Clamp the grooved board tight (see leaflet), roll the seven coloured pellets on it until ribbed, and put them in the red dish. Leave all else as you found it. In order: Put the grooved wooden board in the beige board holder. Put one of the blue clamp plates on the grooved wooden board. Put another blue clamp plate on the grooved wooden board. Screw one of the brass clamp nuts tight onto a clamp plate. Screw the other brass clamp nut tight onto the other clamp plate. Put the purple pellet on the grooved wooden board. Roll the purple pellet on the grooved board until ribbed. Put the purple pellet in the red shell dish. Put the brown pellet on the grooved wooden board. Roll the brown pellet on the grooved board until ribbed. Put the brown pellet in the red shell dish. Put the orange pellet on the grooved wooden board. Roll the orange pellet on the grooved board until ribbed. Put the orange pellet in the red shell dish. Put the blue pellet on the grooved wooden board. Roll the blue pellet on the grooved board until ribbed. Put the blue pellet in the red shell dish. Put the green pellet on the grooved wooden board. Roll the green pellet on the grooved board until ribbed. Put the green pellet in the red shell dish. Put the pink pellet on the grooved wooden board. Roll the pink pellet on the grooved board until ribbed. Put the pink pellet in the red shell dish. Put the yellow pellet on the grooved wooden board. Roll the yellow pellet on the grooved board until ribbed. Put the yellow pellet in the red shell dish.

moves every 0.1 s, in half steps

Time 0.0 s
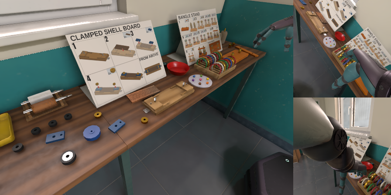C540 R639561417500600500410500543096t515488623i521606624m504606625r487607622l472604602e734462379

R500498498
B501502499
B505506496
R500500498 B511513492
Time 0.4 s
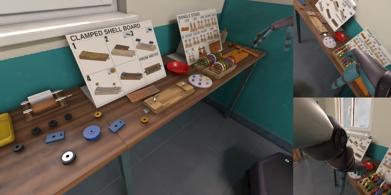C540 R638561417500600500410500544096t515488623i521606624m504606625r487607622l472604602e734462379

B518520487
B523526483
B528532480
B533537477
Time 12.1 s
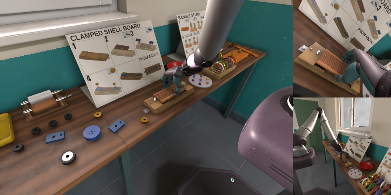C540 R527602387501600503434498575053t516512624i521580625m504580625r487580622l472576609e534475325

R505506497505500515500
R508506500505500512500
R509506498503500507500
R507504496
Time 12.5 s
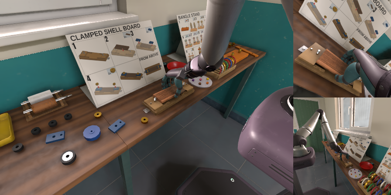C540 R528603387495600506435492575053t516512624i521580625m504580625r487580622l472576609e531478325

R507506496496500499500
R505508497493500494500t499515498i499492499r501497500
R504510501492500492500
R499508504492500492500
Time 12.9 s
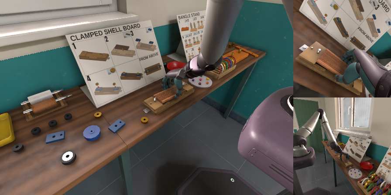C540 R528604387498600503434496575053t516512624i520581625m504580625r488580622l472576609e531477327

R501508504493500494500
Rt499517498i500491500m500493499
R502506500i500492500
Rm500494499
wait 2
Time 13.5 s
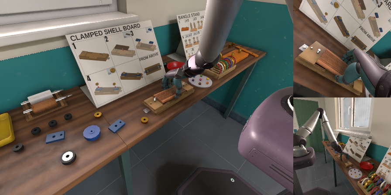C540 R528604387499600500435499576053t516512624i521580625m504579625r488579622l472576609e533476328

R504502501t499517498i500493499m500495499
R504498501
R506498501500500498500
R506498501503500497500
R504500501503500495500
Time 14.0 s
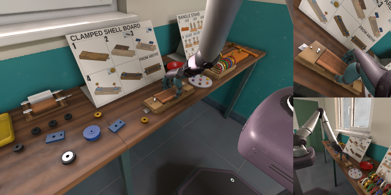C540 R528604387501600501434500576053t515512624i521580625m504580625r488579622l472576609e533476328

R502502499506500493500
R500504498506500493500
R500504498
hold
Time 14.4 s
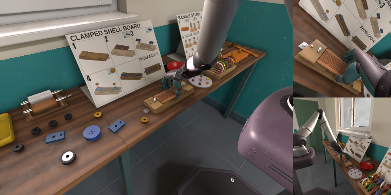C540 R528605387504600504434500575053t515512624i521580625m504580625r488580622l472576609e531477325

R502500500
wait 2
R502500499502500499500
R500502498503500497500t499513499i500494500m500495499r500498500
Rt500504500i500498500m500498500r500499500
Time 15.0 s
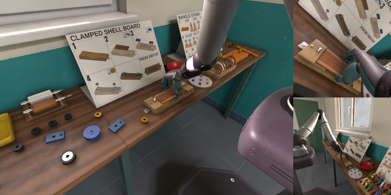C540 R528605387505600505434499576053t515511624i521580625m504580625r488580622l472576609e530478324

Rt500499500i500501500m500501500r500501500l500501500
Rt500497500i500503500m500503500r500503500l500504500
Rt500496500i500506500m500506500r500506500l500506500
Rt500495500i500508500m500507500r500507500l500512500
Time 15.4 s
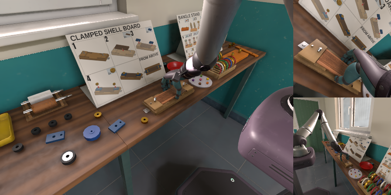C540 R528605387505600506434499575060t515507624i520582625m504584625r488584622l472581609e530478323

Rt500497500i501509500m500505500
Rt500499500i501508500l500506499
R502498500t500501500i501506500
R504484501495500505500e520480513
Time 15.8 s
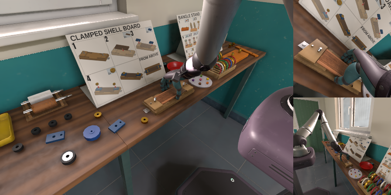C540 R528605387506600505434500575068t515505624i521591625m504587625r488587622l473586610e530478323

R504464501491500510500i500499500e544460523
R506444501491500512500i500497500
R504432501492498508500
R504434501i500498500
